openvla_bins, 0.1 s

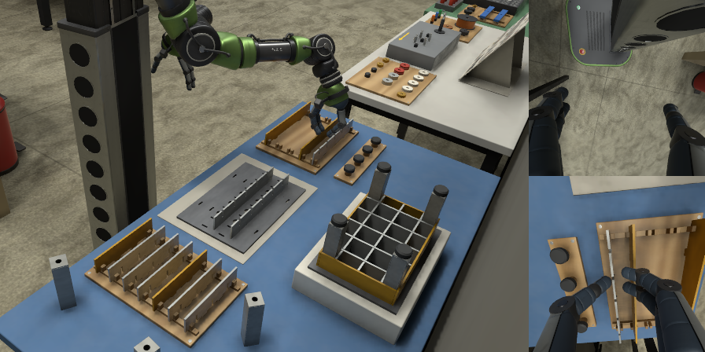R 176 -132 1423, -11 79 60, -83 -40 38, 14, tips 0 -16 145, 12 15 147, -12 15 146. L -308 -331 1643, -19 76 62, -89 -40 22, 126, tips 0 75 145, 12 -74 147, -12 -74 147. Base. Camera 822, 9 -80 -60

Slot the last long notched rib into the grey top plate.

133 131 138 128 128 128 29 128 128 128 128 128 128 128 128 128 128 128 128 128 128 128 255 128 128 128 128 128 128 128 128 128 128 128 128
